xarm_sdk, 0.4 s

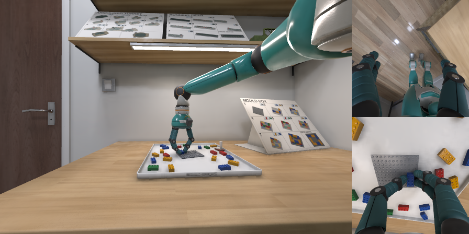R 479 -431 26, 0 2 -100, 42 91 1, 12, tips 0 -15 146, 12 15 147, -12 14 147. L 470 156 219, 0 0 -100, 0 -100 0, 126, tips 0 75 145, 12 -74 147, -12 -74 147. Base. Head -46 0. Camera 158 -64 161, 70 -72 0, -72 -70 0
right.set_servo_cartesian([479.0, -430.9, 26.5, 179.2, -0.4, 155.1])
right.set_gripper_position(81)
right.move_thumb(0.0, -14.7, 146.0)
right.move_index(11.5, 14.7, 146.8)
right.move_middle(-11.5, 14.2, 146.6)
left.set_servo_cartesian([470.0, 155.7, 219.1, 180.0, 0.0, 0.0])
left.set_gripper_position(850)
left.move_thumb(0.0, 75.1, 145.4)
left.move_index(11.5, -74.1, 146.5)
left.move_middle(-11.5, -74.1, 146.5)
base.move(0.0, 0.0, 0.0)
head.move(-45.8, -0.1)

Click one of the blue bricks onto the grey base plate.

right.set_servo_cartesian([479.8, -430.3, 27.2, 179.2, -0.4, 155.1])
right.set_gripper_position(0)
right.move_thumb(0.0, -10.2, 144.6)
right.move_index(11.5, 11.6, 145.8)
right.move_middle(-11.5, 10.2, 145.5)
left.set_servo_cartesian([470.0, 155.7, 219.1, 180.0, 0.0, 0.1])
head.move(-45.7, -0.1)
